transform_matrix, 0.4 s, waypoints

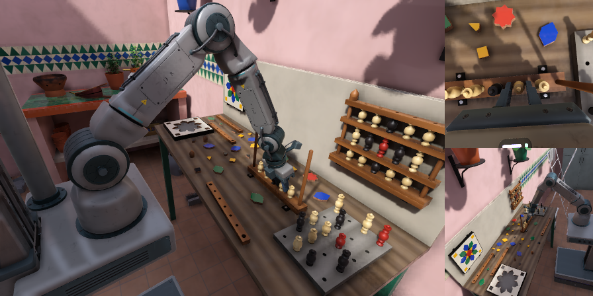R 606 -79 47, 34 -4 -94, -11 -99 0, 29. Base. Camera 48 -505 564, 50 73 -48, 83 -56 1
matrix: 0.932 -0.114 0.345 0.606 -0.105 -0.994 -0.044 -0.079 0.348 0.005 -0.938 0.047; gripper: 0.029
base: 0.000 0.000 0.000

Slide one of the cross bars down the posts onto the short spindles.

matrix: 0.947 0.026 0.320 0.542 0.034 -0.999 -0.017 -0.068 0.319 0.027 -0.947 0.068
